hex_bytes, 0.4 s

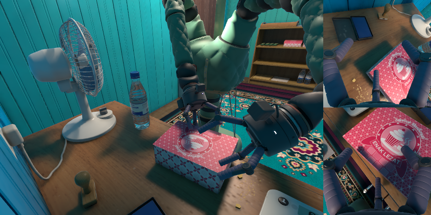R 120 325 445, 14 59 -79, -80 -40 -44, 102. L 89 256 254, -87 50 0, -39 -68 62, 102. Camera 401, -3 46 89, 100 7 0

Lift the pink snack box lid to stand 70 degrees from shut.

82686A8418008008000017E37CB85E800800800000
